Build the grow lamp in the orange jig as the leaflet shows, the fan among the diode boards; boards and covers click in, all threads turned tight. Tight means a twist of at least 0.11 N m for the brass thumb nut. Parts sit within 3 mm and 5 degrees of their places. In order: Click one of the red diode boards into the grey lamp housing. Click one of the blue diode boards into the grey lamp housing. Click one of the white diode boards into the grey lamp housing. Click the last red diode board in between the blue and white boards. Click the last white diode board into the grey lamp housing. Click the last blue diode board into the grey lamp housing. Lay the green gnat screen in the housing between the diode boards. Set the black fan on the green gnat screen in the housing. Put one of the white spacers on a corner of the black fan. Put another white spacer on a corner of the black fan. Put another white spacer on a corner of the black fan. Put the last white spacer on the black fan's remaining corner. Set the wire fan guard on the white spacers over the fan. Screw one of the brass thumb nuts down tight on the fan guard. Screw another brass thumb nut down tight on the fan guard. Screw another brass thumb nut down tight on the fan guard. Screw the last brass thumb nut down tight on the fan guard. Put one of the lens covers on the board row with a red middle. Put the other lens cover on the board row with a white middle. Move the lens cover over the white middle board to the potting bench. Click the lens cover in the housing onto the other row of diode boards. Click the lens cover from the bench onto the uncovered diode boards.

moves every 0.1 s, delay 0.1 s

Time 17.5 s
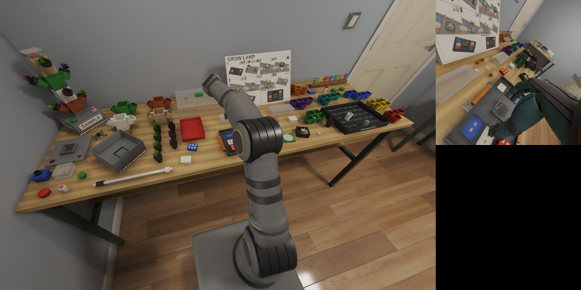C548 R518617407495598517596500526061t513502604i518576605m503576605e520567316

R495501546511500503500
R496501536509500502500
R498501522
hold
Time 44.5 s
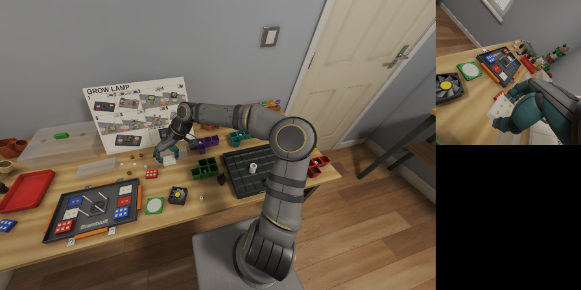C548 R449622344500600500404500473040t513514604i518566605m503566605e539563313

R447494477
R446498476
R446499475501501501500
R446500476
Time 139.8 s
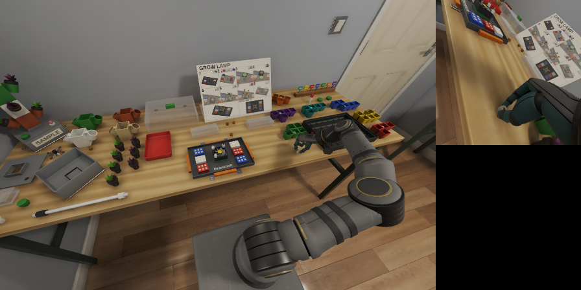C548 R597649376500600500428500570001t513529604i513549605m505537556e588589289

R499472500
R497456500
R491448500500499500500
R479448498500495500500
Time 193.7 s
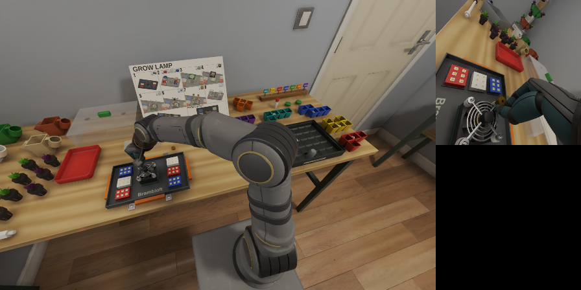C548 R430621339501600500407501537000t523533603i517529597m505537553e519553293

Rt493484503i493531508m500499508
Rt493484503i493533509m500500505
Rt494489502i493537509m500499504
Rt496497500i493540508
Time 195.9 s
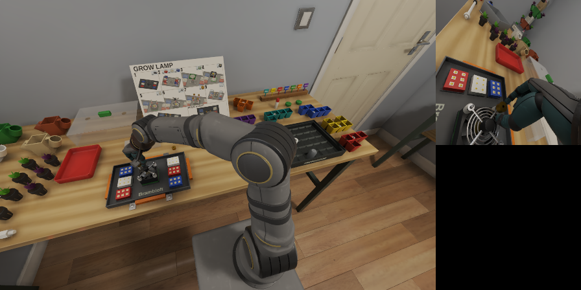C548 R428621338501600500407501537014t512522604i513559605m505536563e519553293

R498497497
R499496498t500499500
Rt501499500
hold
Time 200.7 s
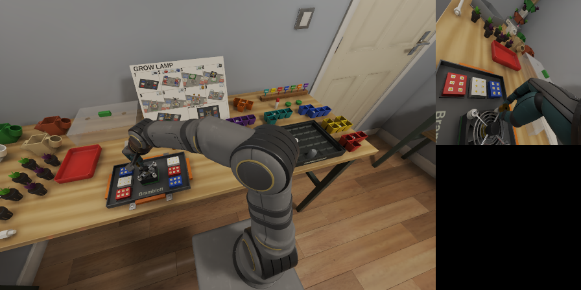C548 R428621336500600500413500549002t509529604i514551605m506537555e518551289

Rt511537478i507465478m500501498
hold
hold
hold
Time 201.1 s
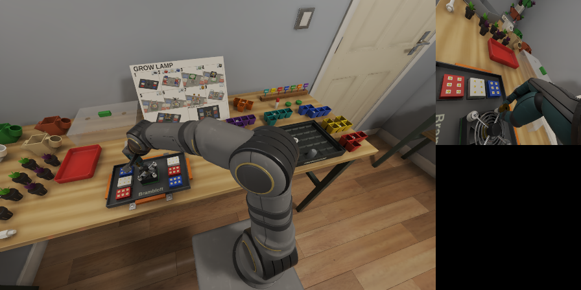C548 R428621336500600500414500552002t508529604i514551605m506538553e518551289

R501499501500501500500
R501499501500504500500t513537478
R501499501500508500500
R501499501499510500500
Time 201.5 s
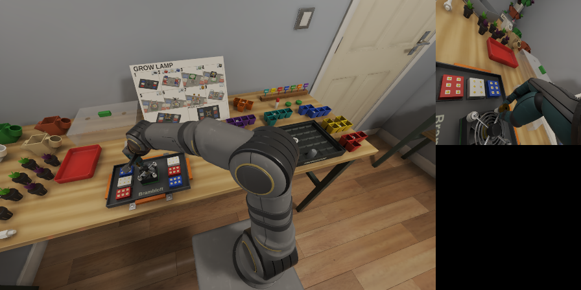C548 R428620336500600500417500555003t509529604i514551605m506538553e518551288

R500500501500512500500
R501500501500512500500
R501500500500512500500
R501500501500512500500
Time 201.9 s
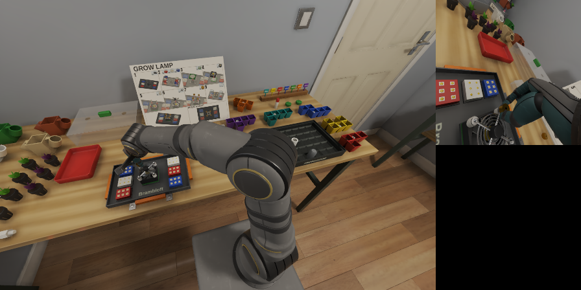C548 R428621336500600500426500567002t508529604i514551605m506538553e517551287

R501500501500512500500t515537478i507466479
R501500501500512500500
R501499501500512500500
R500499500500510500500
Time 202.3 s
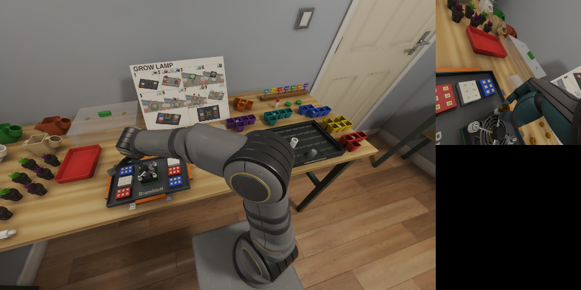C548 R428621336500600500435500576003t509529604i514551605m506538553e516551286

R500499500500507500500
R500500500500505500500
R500500500500504500500
R500500500500504500500
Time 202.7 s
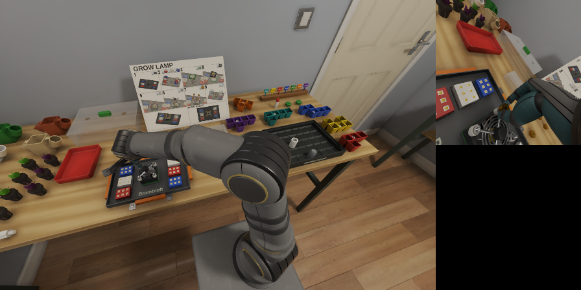C548 R428621336500600500443500582003t512528604i513551605m506538553e514551286

R500499500500505500500
R500500500500508500500
R500500500500511500500t512538477i508467480
R500500500500513501500
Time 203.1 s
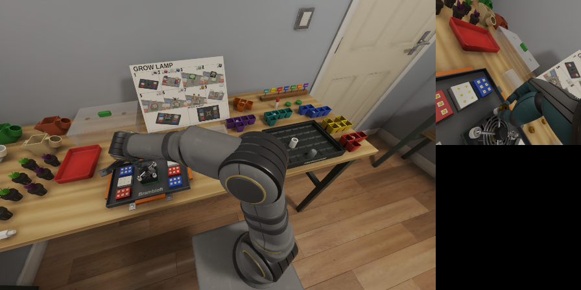C548 R428621336500600500450500587003t512528605i513551605m506538553e513552286

R500500500500515500500
R500500500500517500500
R500500500500517500500
R500499500500512500500
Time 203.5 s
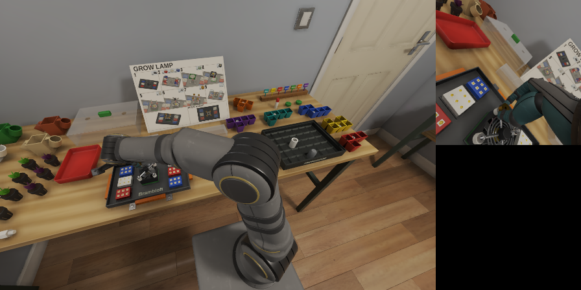C548 R428621336500600500468500595003t512528605i513551605m506538553e511553286

hold
hold
hold
R500500500500504500500
R500500500500508500500
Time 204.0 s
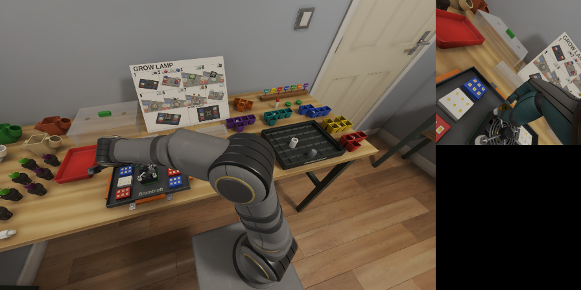C548 R428621336500600500473500596003t512528605i513551605m506538553e510553286

R500500500500511500500
R500500500500512500500
R500500500500514500500
R500499500500514501500
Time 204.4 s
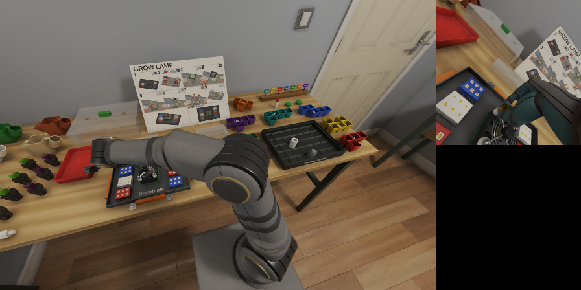C548 R428621336500600500485500599003t512528604i513551605m506538553e507554287

R500500500500512500500
R501500500499509500500
R501500501499507500500
R501500500500507500500
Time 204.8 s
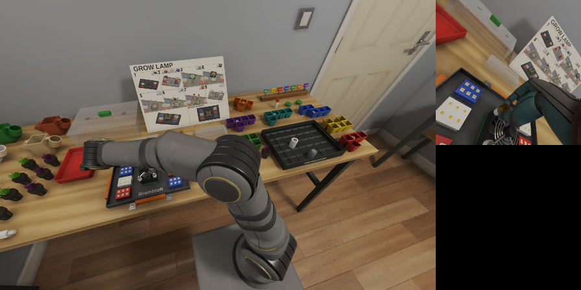C548 R428621336500600500499500600003t511528604i513551605m506538553e505555288

R500499500500507500500t514538476
R500499500500506500500
hold
R500500500500502500500
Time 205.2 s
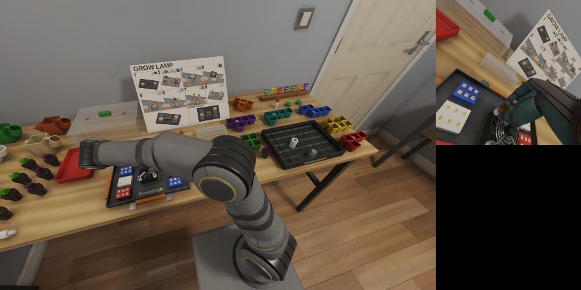C548 R428621336500600500506500600003t511529604i513551605m506538553e503556288

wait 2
R501499500t511530485i505473487
R501498500t504511497i501490497
Rt500499500i500501500
R500498501t500498500
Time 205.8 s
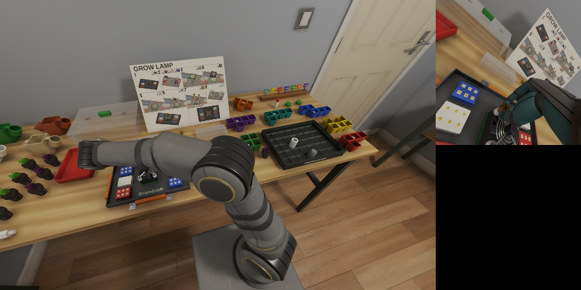C548 R429620336500600500507500600004t511528605i513552606m506538553e503556288

Rt501498500i500501500
Rt501498500i500501500
Rt502494500i500505500m500500501
R501499500t502492499i500508499m500499505
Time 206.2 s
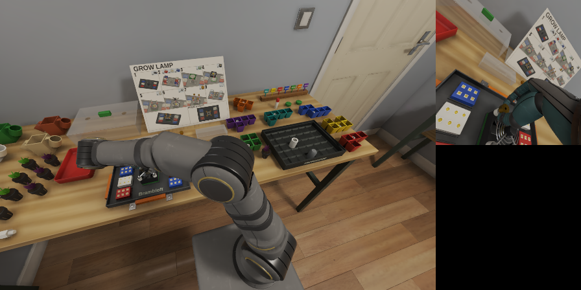C548 R428620336500600500507500600008t510525605i513554606m506538553e503556288

Rt502494500i500506500m500500505
Rt501499500i499500500m500500505
R502491502t501498500i500501500m500500505
R502478504500499500500t500499500
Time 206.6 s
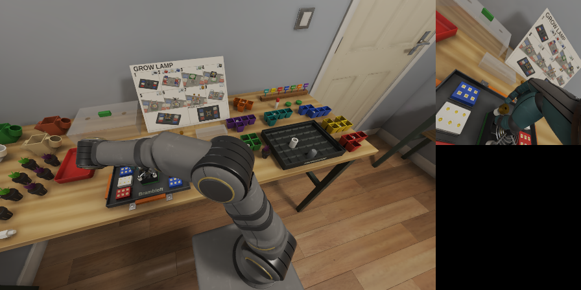C548 R428620336500600500507500600017t512519604i513560606m506537558e503556288

R507470513500495500500i500501500
R514471526500488500500m500500502
R521479539500483500500
R524489546500480500500
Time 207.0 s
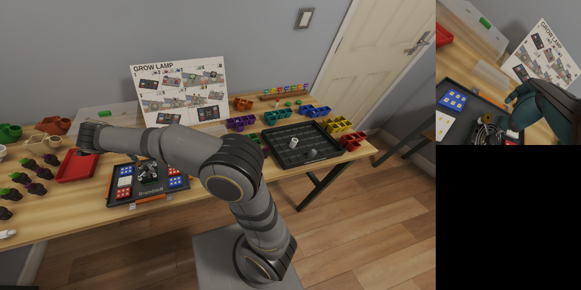C548 R432610344500600500495500600018t513518604i513561606m506537562e508554288

R525496548500479501500
R526499549500479501500
R526499549500479501500
R525500549500479500500
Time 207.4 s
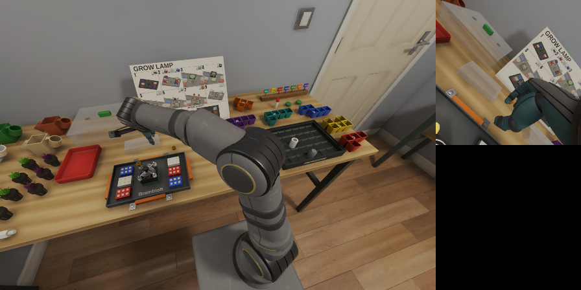C548 R441609362500600499469501595018t513518604i513561606m506537562e514553291

R525500549500478500500
R525500549501478500500
R525501548501478500500
R525502547501479500500
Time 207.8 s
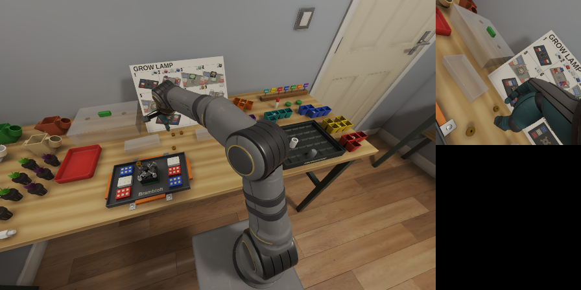C548 R450609379500600500445500583018t513518604i513561606m506537562e518556300

R522506541500482500500
R518511533500485500500
R511511521500490500500
R505507510
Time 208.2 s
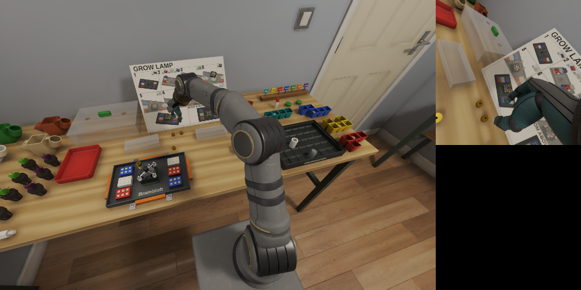C548 R457612392500600499429501571018t513518604i513561606m506537562e521562311

R502502503
hold
hold
R500501500
R500510500
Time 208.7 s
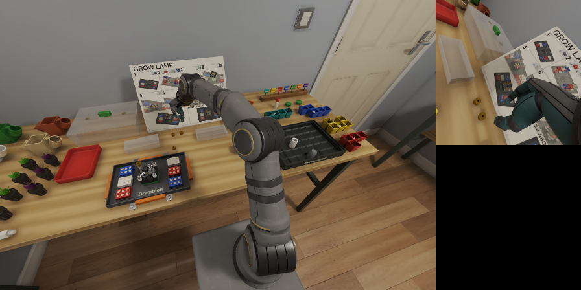C548 R457613393500600500428500570018t513518604i513561606m506537562e522563312

R500522499
R500534499
R499540499e504505507
R500538500e503506508
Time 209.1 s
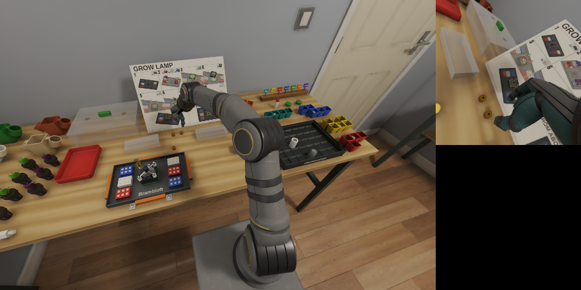C548 R457623393500600500428500570018t513518604i513561606m506537562e522564313

R500531500e502506507
R500523500
R500516500
R501509500
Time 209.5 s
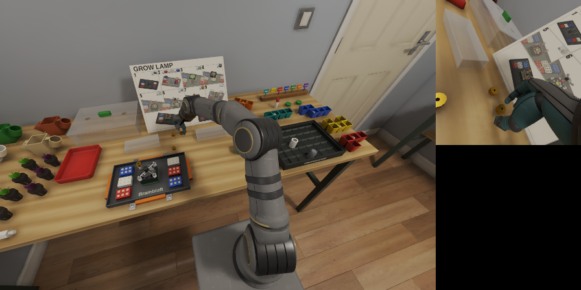C548 R456633392500600499428500570018t513518604i513561606m506537562e522566316

hold
hold
hold
R500500501501500500500t500503500i500496500
R499500501t500505500i500494500
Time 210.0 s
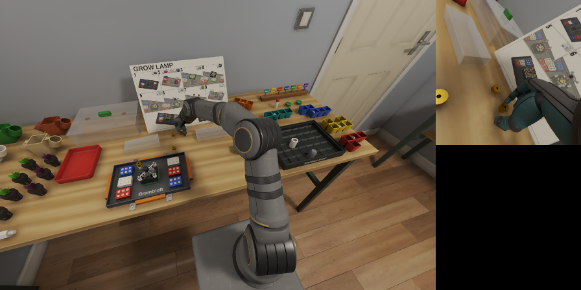C548 R457634393500600500428500570018t513518604i513560606m506537562e522566316

R499500501i500494500
R499500501t500504500i500494500
Rt500504500i500494500
R500500501t500504500i501494500
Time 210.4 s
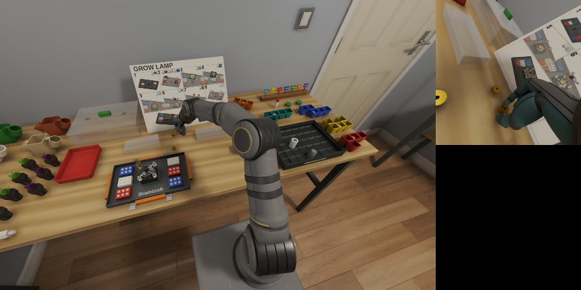C548 R456635393500600500428500570009t513524604i513553606m506537562e522566316

Rt500504500i501495500
Rt500502500i500496499
Rt501506498i501493497m500500499
Rt501510497i501489496m500500497
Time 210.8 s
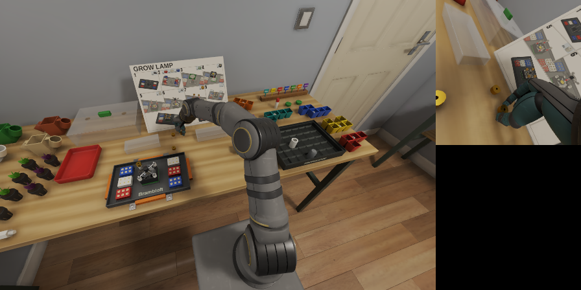C548 R456635393500600501428500570007t513524605i513550606m506537562e522566316

Rt501511496i502489496
R500497500t501512497
R501484500m500500497
R501468500
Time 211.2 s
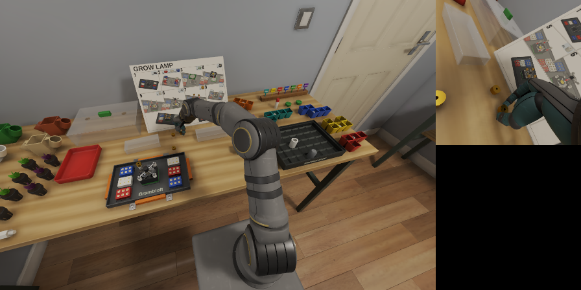C548 R456633393500600500428500570006t512525604i513550605m506537559e522566316

R501452498500498501500m500500497
R500444495500496501500
R498446488500490500500t502511497m500500497
R497457480500484500500
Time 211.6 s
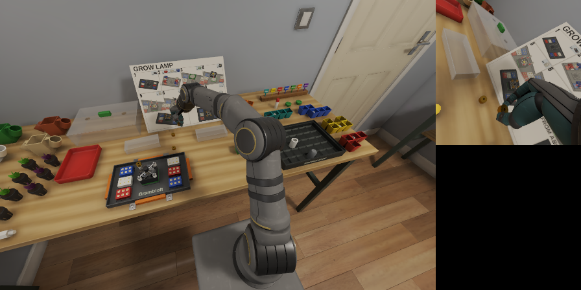C548 R456615391499600501425499566006t512525604i513550605m506537556e523563312

R496474475500479500500
R496488474500478500500m500500498
R495497474500478500500
R495499474499478500500
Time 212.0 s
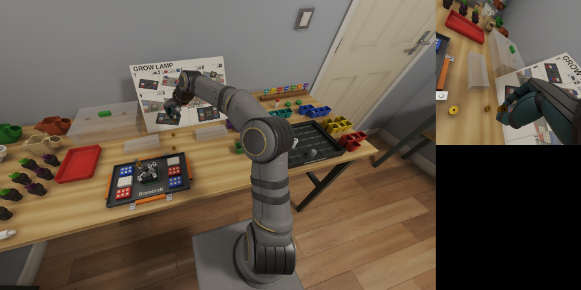C548 R454608382499600501410499544006t513525604i513550605m506537554e526561310

R496500473499477500500
R496500473500477500500
R496500473500477500500
R495499473500478500500
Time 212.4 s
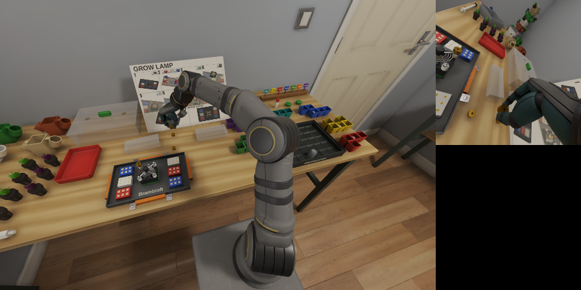C548 R452608372499600501401499516006t513525604i513550605m506537553e529561310

R495500473499478500500
R495500473499478500500
R496499474500477500500
R496499474500477500500
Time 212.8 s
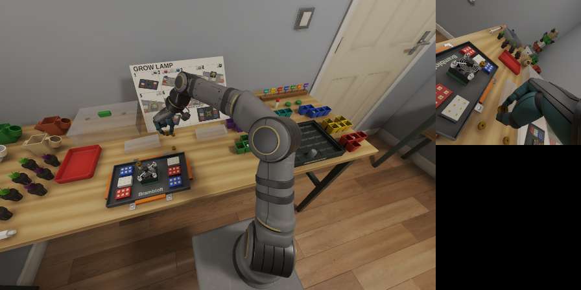C548 R450608362499600501401499488006t513525604i513550605m506537553e530561311

R496500473500478500500
R495500473499478500500
R495499473500478500500
R495499474500477500500
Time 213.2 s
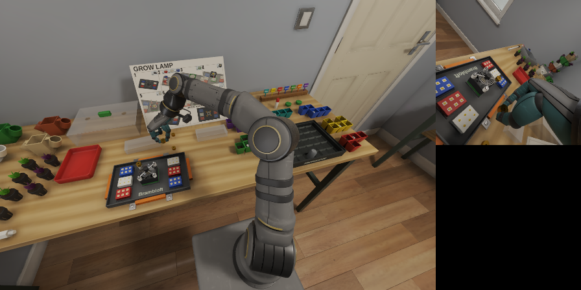C548 R449608353499600501407499463006t513525604i513550605m506537553e530562312

R496500473500478500500
R496500474499478500500
R496499473500478500500
R495499474500477500500
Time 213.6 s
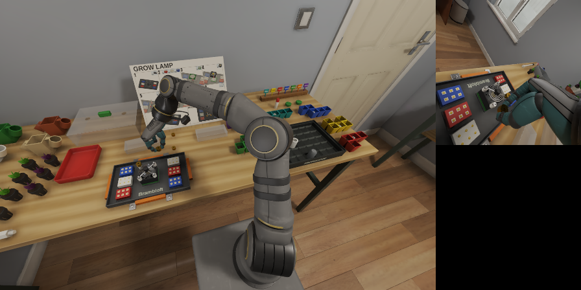C548 R447608342499600501423499436006t513525604i513550605m506537553e528564314

R495500473500477500500
R495500473500478500500
R496503473500478500500
R496507475499480500500
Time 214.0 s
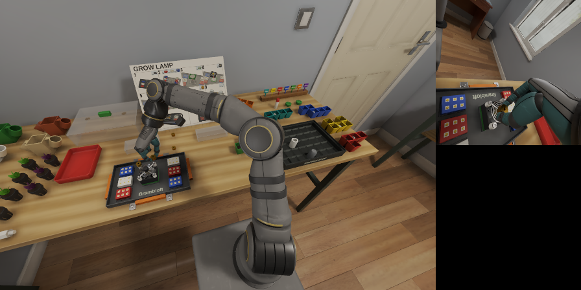C548 R445608332498600501445500417006t513525604i513550605m506537553e524565315

R497516483499485500500e494509508
R499522490500491500500
R500519496500496500500
R501511499
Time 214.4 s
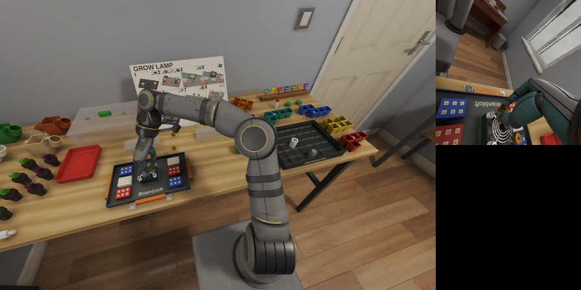C548 R444615327499600500457500410006t513525604i513550605m506537553e523567317

hold
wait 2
R500500500
R499502501500500499500
R499503501
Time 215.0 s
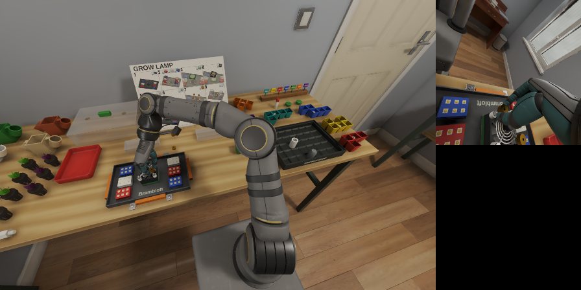C548 R444616327499600500458499409006t513525604i513550605m506537553e522568317

R500504501
R501504500
R501504500
R500504500
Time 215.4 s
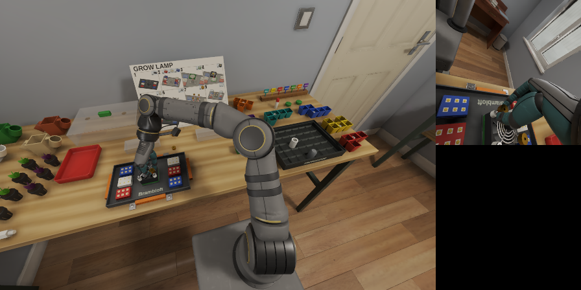C548 R443618327500600500458500409006t513525604i513550605m506537553e522568318

R500504500
Rt502512497m500501499
hold
hold
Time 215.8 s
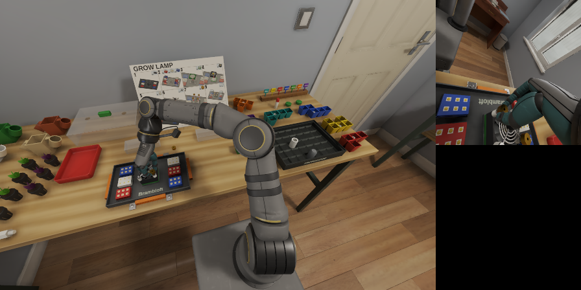C548 R443619327500600500458500409006t513525605i513550605m506538553e522568318

R501500501t502509498i501493498
Rt500503499i500497499
R502500503t500499500i500501500
R503501505500501500500t500498500i500501500
R501501507t500498500i500501500
R498501510t500497500i500501499
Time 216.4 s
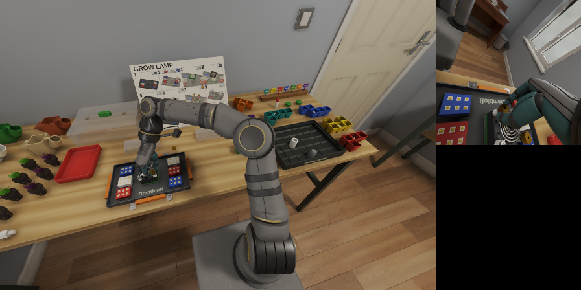C548 R444619328500600500457500410010t513524605i513554606m506538552e522569318

R496500516t500494500i500505499m500500502
R498500521t500496500i500504499m500499505
R505499521t500498500i500502499
R511499515m499500505
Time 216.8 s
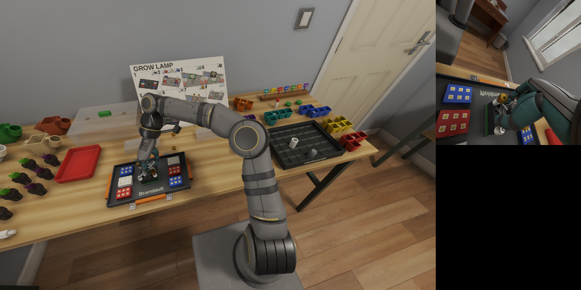C548 R443620334500600500457500410016t513520605i513560605m506537556e520572321

R516499501m499500505
R516500488
R512500479i501499500m500500502
R504500475m500500502
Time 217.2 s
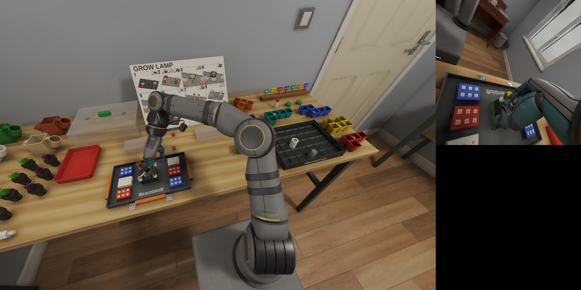C548 R448619334500600500456500410013t513520605i513553604m505537561e523570319

R492500483i500509502
R485500496i499509502
R484500511i499507502
R488500521i498505501
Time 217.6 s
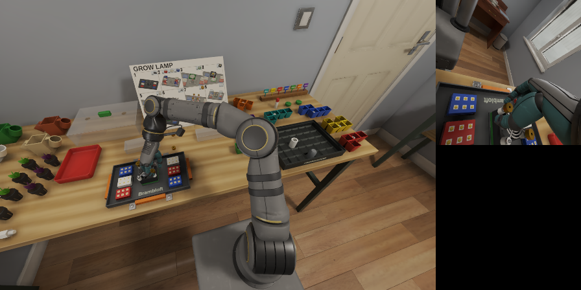C548 R445619330500600500457500410017t513520605i514563606m505537562e522569319

R498500522
R508500516i499495499
R515499502i500494499
R517500489i501493499
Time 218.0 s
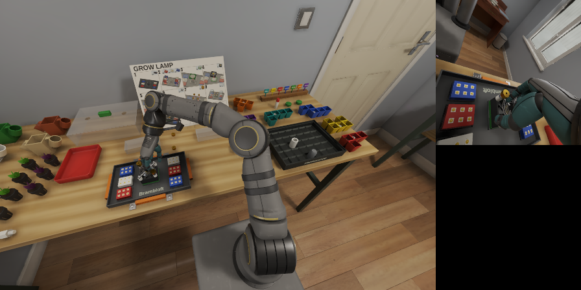C548 R445619336500600500457500410018t513520605i511564606m505537562e520572321

R512500479i501494500
R505500475
R493500483i500505501
R485500496i500507501
